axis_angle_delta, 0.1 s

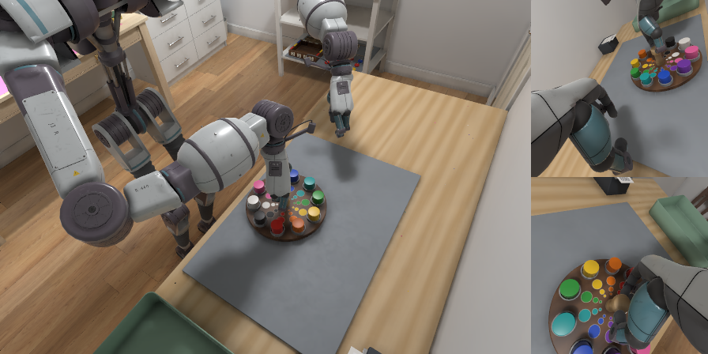R 589 -4 78, -13 28 -95, 42 -85 -31, 15, tips 23 33 133, 26 82 134, 9 56 79. L 613 285 118, 0 0 -100, -65 76 0, 28, tips 24 -25 133, 25 -91 135, 9 -55 92. Base. Camera 930 -486 846, -42 50 -76, 82 56 -8

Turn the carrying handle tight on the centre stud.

right position: 0.1 0.3 -0.2; rotation: -0.04 0.02 -1.00 20.1; gripper: 0.0; thumb: 0.2 1.3 -0.5; index: 0.2 -1.3 -0.5; middle: 0.0 0.0 0.0
left position: 0.0 0.0 -0.1; rotation: 0.65 0.15 -0.74 0.2; gripper: 2.8; thumb: 0.0 0.0 0.0; index: 0.0 0.0 0.0; middle: 0.0 0.0 0.0
base: 0.0 0.0 0.0
